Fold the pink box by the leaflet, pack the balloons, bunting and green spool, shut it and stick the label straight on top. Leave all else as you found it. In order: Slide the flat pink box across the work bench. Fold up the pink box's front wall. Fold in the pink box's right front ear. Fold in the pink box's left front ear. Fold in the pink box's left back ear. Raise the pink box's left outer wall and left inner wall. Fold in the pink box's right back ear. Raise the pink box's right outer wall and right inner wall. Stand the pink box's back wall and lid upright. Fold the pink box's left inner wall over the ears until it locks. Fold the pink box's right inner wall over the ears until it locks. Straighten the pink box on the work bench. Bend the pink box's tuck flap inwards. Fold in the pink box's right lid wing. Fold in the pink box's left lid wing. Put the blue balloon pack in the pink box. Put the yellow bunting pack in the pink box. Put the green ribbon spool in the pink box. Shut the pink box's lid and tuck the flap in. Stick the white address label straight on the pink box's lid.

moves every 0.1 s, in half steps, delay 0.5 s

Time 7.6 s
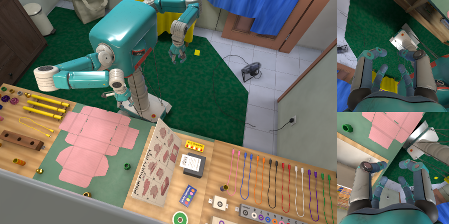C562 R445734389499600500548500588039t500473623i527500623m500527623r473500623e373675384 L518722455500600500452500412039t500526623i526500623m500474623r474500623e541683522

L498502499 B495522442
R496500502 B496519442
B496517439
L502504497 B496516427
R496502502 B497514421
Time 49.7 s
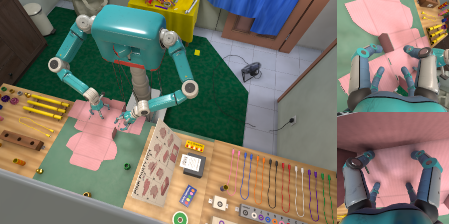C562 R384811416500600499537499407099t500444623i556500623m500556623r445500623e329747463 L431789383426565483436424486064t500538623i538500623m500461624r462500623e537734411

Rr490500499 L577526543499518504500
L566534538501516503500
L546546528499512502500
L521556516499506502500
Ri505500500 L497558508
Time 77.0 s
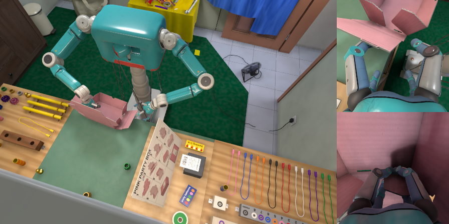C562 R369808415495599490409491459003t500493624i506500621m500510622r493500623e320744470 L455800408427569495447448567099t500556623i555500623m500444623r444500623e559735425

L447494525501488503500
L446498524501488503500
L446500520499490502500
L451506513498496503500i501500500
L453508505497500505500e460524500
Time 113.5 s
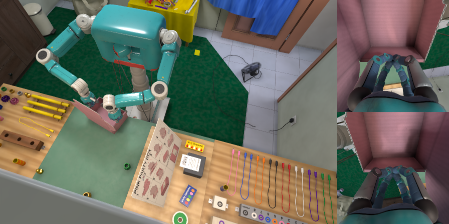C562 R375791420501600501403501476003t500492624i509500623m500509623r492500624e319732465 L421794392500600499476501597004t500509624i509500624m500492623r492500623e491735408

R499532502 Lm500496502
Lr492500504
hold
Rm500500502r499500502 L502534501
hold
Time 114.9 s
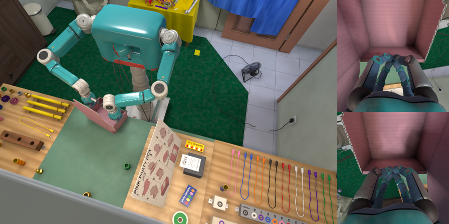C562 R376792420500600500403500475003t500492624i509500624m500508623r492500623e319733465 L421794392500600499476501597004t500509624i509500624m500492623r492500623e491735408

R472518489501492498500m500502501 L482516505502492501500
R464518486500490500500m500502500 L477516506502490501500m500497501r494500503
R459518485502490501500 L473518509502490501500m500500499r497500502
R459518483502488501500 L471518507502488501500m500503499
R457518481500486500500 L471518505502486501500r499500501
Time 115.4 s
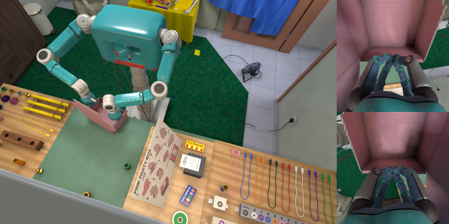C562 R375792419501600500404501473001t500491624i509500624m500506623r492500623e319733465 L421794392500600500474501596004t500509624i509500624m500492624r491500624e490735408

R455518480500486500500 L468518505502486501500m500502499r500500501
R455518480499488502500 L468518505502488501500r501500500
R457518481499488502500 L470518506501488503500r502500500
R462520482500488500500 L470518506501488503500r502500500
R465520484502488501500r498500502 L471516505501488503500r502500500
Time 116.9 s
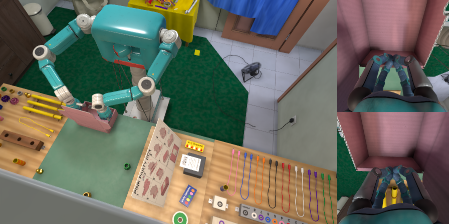C562 R354792407501600500415501448002t500491624i509500624m500507622r493500622e315728468 L404795394500600500448500586004t500509624i509500624m500492623r491500624e473734415

R489478505502506497500t500489499i512500498m500514501r479500502
R484456513507516490500t500489499i513500498r485500500 L501490503500504500500t500508499i507500499m500491500r492500499
R474448526512528482500t500494500i510500498r495500499 L503468507498510499500t500516500i516500500m500482500r484500500
R463456535518536473500i504500501r502500499 L498466506497524498500t500523500i523500500m500476500r476500500e498486496
R457462536518540469500i499500501m500501500r504500499 L491482506495544497500t500518500
R459462533518542469500 L488498507493558496500
R464460526518542469500 L488500507491562496500i506500500
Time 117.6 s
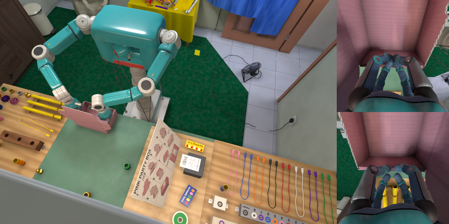C562 R352789408504600502413504451018t500484623i516500623m500515623r480500625e314727469 L404795394500600500449500586004t500509624i509500624m500492623r491500624e473734414

R470462516518540469500 L488500507491562496500
R477462506518542469500 L486502507492562497500
R483462493520542470500 L486502507492562497500
R489462483521542468500 L486502510492562495500
R497462472518540469500 L485502512492562495500
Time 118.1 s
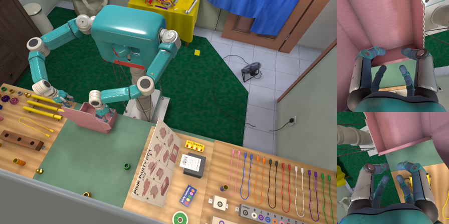C562 R343777416532594512407533486027t500480623i521500623m500521623r479500623e306723479 L403790395502600496482505598051t500532623i531500623m500468623r468500624e472731414

R504462462518540469500 L484500513492562497500
R506462454518542469500 L484502513492562497500
R509462453518542469500 L487506513492558497500e496502502
R508462455518542469500 L487512513493552496500
R508460455518542469500 L490520512495542497500
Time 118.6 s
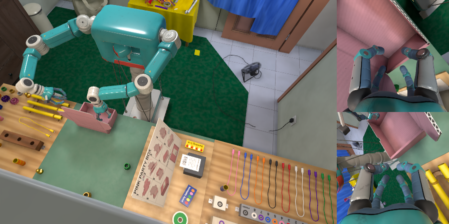C562 R339765415562578509423557529027t500480623i520500623m500520623r480500623e304722483 L399790396501599487540512591053t500533623i533500624m500467623r467500624e469728415

R506460454518542469500 L492532509496530499500
R509462453518542469500 L495546504497520501500
R509470465514532475500 L497554501498512499500
R504486486507516490500 L498560499
R501498498501504498500 L498560499
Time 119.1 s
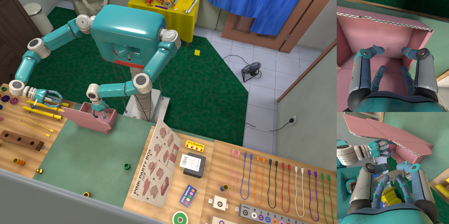C562 R341754402582556493460566563027t500480623i520500623m500520623r480500623e307724478 L394791399496598481581514557053t500533623i533500624m500467623r467500624e468727415

L500552500
L500546500
L500540500
L501530503
hold
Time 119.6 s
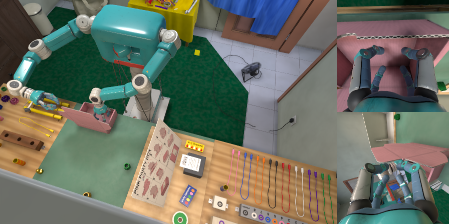C562 R343746393588542476492562578027t500480623i520500623m500520623r480500623e307726478 L393804399494598481588514546053t500533623i533500624m500467623r467500624e466733418

hold
Li502500501
Lt500502502
R509502494
R528502480500496500500 L501524503496498502500i503500502
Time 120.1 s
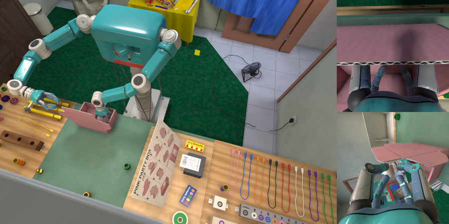C562 R343745393588542476492563578027t500480623i520500623m500520623r480500623e308726478 L393811399494598481588514545052t500532622i532500622m500467623r467500624e463737422

R540502471 Lt500503502
R543502475498496499500 L502524501495500504500
R541502481 Li504500502
R543504485 L501526503495498504500t500504503
R534502489t500505500i496500500m500495500r505500500e503494492
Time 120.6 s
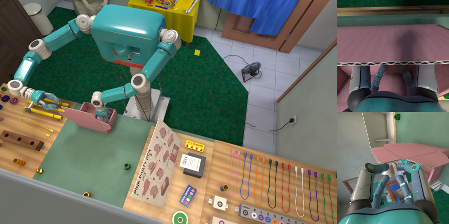C562 R345746392588542476491563578027t500480623i520500623m500520623r480500623e308726477 L393812399495598481588514546052t500532622i532500622m500467623r467500624e463737422

R516502494
Rt500505500r505500500 Li505500502
R497504498t500505500i496500500m500495500r505500500 Lt500505502
Rt500505500i496500500m500495500r505500500
Rt500505500i496500500m500495500r505500500 Lt500506502i506500502
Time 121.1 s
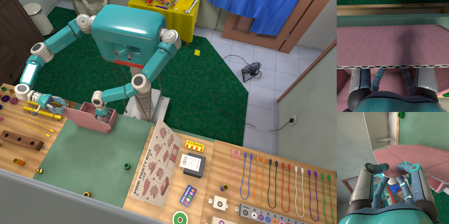C562 R357746387589541478490563577027t500480623i520500623m500520623r480500623e312727471 L393811399494597478588516546052t500532622i532500623m500467623r467500624e464737422

Rt500505500i496500500m500495500r505500500 Lt500506503
Rt500505500i496500500m500495500r506500500 Lt500507503
Rt500502500i496500501m500495500r506500500
Rt500500499i495500500r501500499 Li507500502
Ri495500500m500499499 Lt500508502
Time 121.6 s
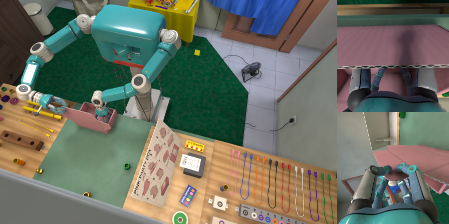C562 R358745387588541478490563577012t500488623i514500623m500513623r487500623e312726471 L393811400494597478588515546051t500531623i532500623m500467623r467500624e464737422

Rt500507497i492500496m500491496r510500495
Rt500517491i481500487m500479486r524500486 Li508500502
Rt500524485i471500476m500469475r534500475 Lt500509503
Rt500524482i469500473m500467471r534500471
Rt500523483i470500474m500468473r533500472
Li509500503
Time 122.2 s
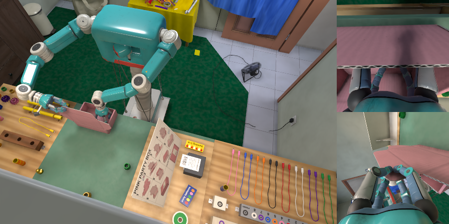C562 R358745387588541478490563577006t500490623i510500624m500510624r489500624e312726471 L393811400494597478588515546051t500532623i532500623m500467623r467500624e464737422

Lt500510502i509500502
Li510500502
hold
Lt500511502
hold
R499504502491500503500 Li511500503
R498504506476500508500 Lt500511503
R501504510465500510500
R501504510461502512500
R498506511459502511500
R498506511459500511500 L502530501497500501500i510500502
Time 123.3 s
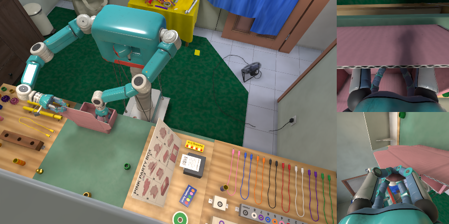C562 R358745387588541478490563577000t500493623i508500623m500507623r493500623e312726471 L393811399493597478588516545052t500532623i532500623m500467623r467500624e464737422

R500508512459500511500
R498508511458502513500
R498508511458502513500 Lt500509502
R498508511456502512500m499468473r531500474
R498508511457502510500
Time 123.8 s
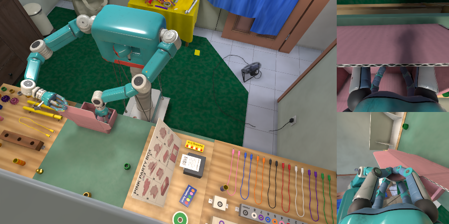C562 R359746389585540465484582555001t500493623i507500622m500507623r493500623e307729480 L393811399493597478588516545053t500533623i533500623m500467623r467500624e464737422

R498508511457502510500
R498508511456502512500
R497510512456502512500 Li511500502
R497512512456500512500 Lt500508503
R498512511455502514500
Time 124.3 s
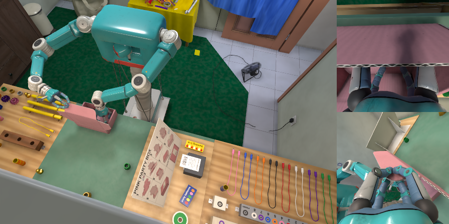C562 R360748393581533452475594522001t500493623i507500622m500508623r494500623e304735490 L393811399494597478588516545053t500533623i533500623m500467623r467500624e464737422

R496512509456502512500
R496514509455502511500 Lt500508502
R496514509455502511500
R496516507455502511500m499467472 Lt500507502
R495516504456502512500
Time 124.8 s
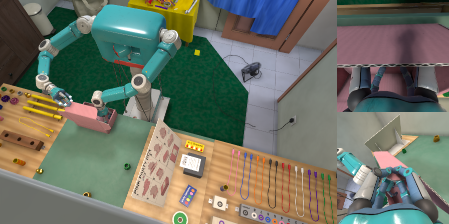C562 R361751397579520442466593487002t500493623i507500622m500508623r494500623e305746499 L393811399493597478588516545053t500533623i533500623m500467623r467500624e464737422

R495518504456502512500
R495518504455500511500
R493520503455500511500
R494522501455502511500
R494522498455502511500
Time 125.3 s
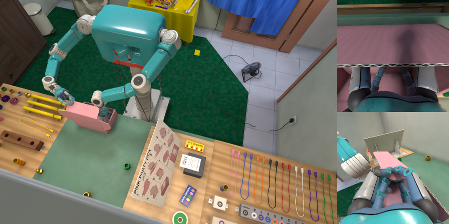C562 R362755399578505437458578454002t500492623i507500622m500508623r494500623e313760505 L393811399494597478588516545053t500533623i533500623m500467623r467500624e464737422

R493524496457502510500 Lt500506502
R494526494457500510500
R494526494460500510500
R493524493466500509500e540514469
R494522491471500507500e572524456
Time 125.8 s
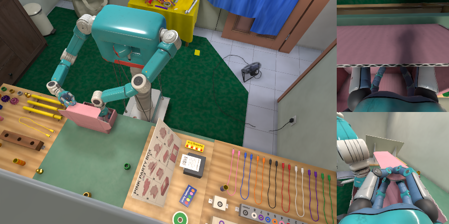C562 R362759400578489438451551429001t500493623i507500622m500508623r494500623e325773506 L393811399494597478588516545053t500533623i533500623m500467623r467500624e464737422

R496524492481500504500e591528449
R498520496e561516468
R497512501504500498500t500515490i480500486m499479485r521500486
R498500503520500494500t500503499i496500498m500496498r504500498
R498492503534500489500t500499500i501500500m500501500r499500500 Lt500505502
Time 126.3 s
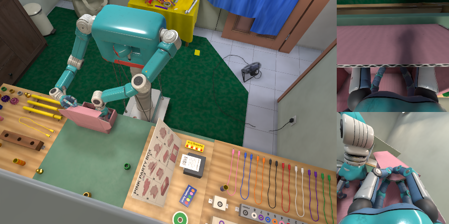C562 R362764399579474445448518417001t500493623i507500622m500507623r493500623e336779500 L393811399493597478588516545053t500533623i533500623m500467623r467500624e464737422

R498486503539498488500t500497500i502500500m500503500r498500500
R498482503538498489500t500497499i503500499m500503499r497500499
R498480503538500489500t500494499i506500499m500506499r494500499
R499482504538500489500t500489499i512500499m500512499r489500499
R499482502537500488500t500489499i512500500m500510500r491500500
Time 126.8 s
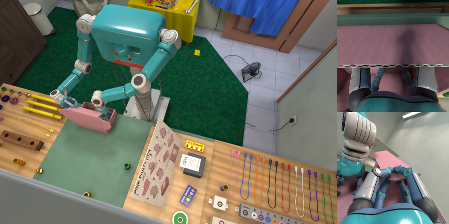C562 R361765399579473445447514416001t500492623i508500623m500508623r492500624e348783495 L393811399493597478588516545053t500533623i533500623m500467623r467500624e464737422

R498484499537500488500t500491499i506500501m500506501
R499484494537500488500
R497484493537500488500i499500501
R497484493535500490500t500502501
R492484495533498490500t500504501
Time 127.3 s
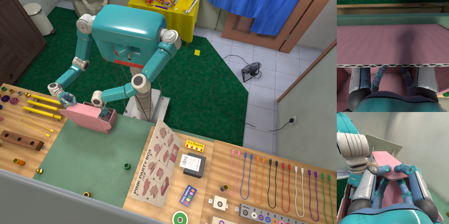C562 R361759400578487438450547427016t500484623i514500622m500514622r486500623e342782501 L393811399494597478588516545053t500533623i533500623m500467623r467500624e464737422

R477490499529498493500
R455494506522500493500t500503500e473480501
R430498516e476484508
R425502520e478486512
R456504512 Lt500504502i510500503
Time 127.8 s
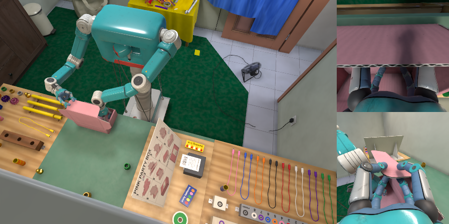C562 R361754400577501436456573448031t500476622i521500623m500520623r480500623e333777502 L393811399494597478588516545053t500533623i533500623m500467623r467500624e464737422

R487504501
hold
hold
hold
hold
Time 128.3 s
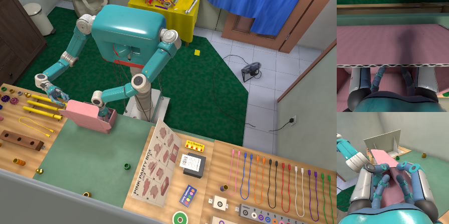C562 R348753402577508437460582460026t500480623i520500623m500520623r480500623e325772503 L393811399494597478588516545053t500533623i533500623m500467623r467500624e464737422

R499504497 Li510500502
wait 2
R479522491520498499500t500504500i495500500m500494500r505500500 L503528502
R459540485540498497500
R451546484548500496500t500505500i495500500m500494500r505500500
R453546484548498496500t500505500i494500500m500494499r505500500
R453546484547498497500t500504500i495500500m500494500r505500500 L503526502
R454546482547498497500t500505500i494500500m500494500r505500500
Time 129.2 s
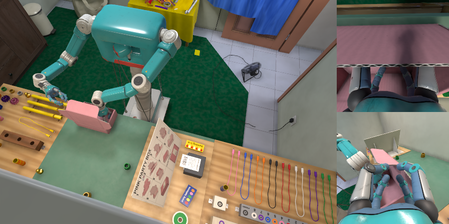C562 R346753403577507437459582460026t500480623i520500623m500520623r480500623e325772503 L393811399493597478588516545053t500533623i533500623m500467623r467500624e464737422

R458546480544498498500t500505500i494500500m500495500r506500500
R465546477537498498500t500505500i494500499m500494499r506500499
R483544467524500499500t500505500i494500499m500494499r506500499
R502540461512500500500t500505500i494500499r506500499
R525528466504500501500t500505499m500495499
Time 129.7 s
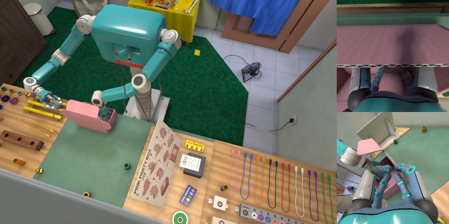C562 R335764399579530446462592496012t500487623i513500624m500512623r487500623e317761495 L393811399493597478588516545053t500533623i533500623m500467623r467500624e464737422

R539516478t500504498i493500497m500493497r507500497
R536510504500504500500t500506497i491500496m500491496r509500496
R528506530500508500500i491500495 Lt500505501
R531506547500514500500e492552585
R538506549499520502500r507500496
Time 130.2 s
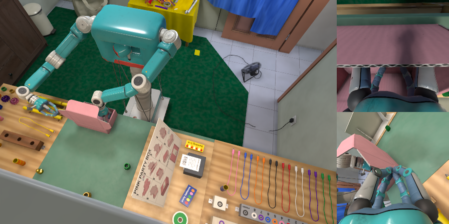C562 R328775391580543457463590521001t500492624i508500624m500507624r492500624e318751479 L393811399493597478588516545052t500533623i533500623m500467623r467500624e464737422

R545504544499522502500t500505497i492500496 L503526502
R552504537502522501500r507500496
R557502526500524500500 Lt500504502
R559504512500524500500
R562504497500524500500
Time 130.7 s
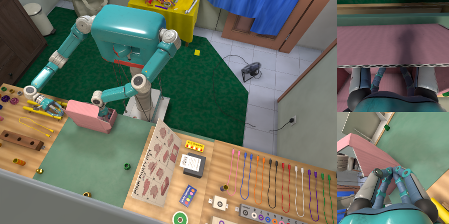C562 R336777395577544453464590524000t500493624i507500624m500507625r493500624e318759489 L393811399493597478588516545053t500533623i533500623m500467623r467500624e464737422

R560502482500524500500m500492495r506500496e521522504
R552502467500522500500t500508495i487500492m500487492r512500493e526522486
R541502455500522500500t500517489i474500482m500474481r525500482e529518471
R529502445502522501500t500524481i465500469m500465469r534500470
R518502443502520501500
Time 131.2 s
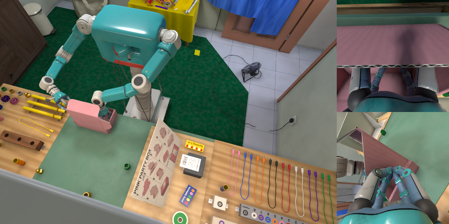C562 R350778403565544438469590531000t500493624i507500624m500507625r493500624e319767508 L393811399493597478588516545053t500533623i533500623m500467623r467500624e464737422

R508504462500514500500t500521485i469500474m500468474r531500475
R499504490500504500500t500522484i468500472m500467472r532500473
R487504527500492500500t500523483i466500470m500466470r533500471
R478504552500482500500
R471506562501476498500
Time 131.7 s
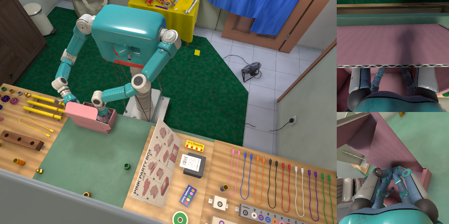C562 R363777394550544426476590537000t500495623i506500624m500505624r494500623e325772504 L393811399493597478588516545053t500533623i533500623m500467623r467500624e464737422

R466504559499476497500 Lt500504502
R454504549498478499500t500520485i469500474m500469474r530500475
R444504542500480500500t500518488i473500479m500473479r527500480
R438502543500488500500t500519487i471500477m500471477r528500478
R442502545t500521485i469500474m500468474r531500475e488492540
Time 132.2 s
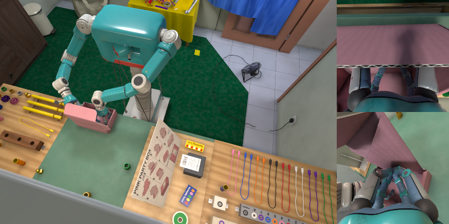C562 R362777396551544426476590537000t500495622i506500623m500505624r494500623e324772506 L393811399493597478588516545053t500533623i533500623m500467623r467500624e464737422

R465504532t500523482i466500470m500466469r533500470
R489504510 Lt500505502i510500503
hold
Rt500520485i470500475m500469474r530500475
R501504498499496502500t500517488i474500480m500474479r526500480 L503522502
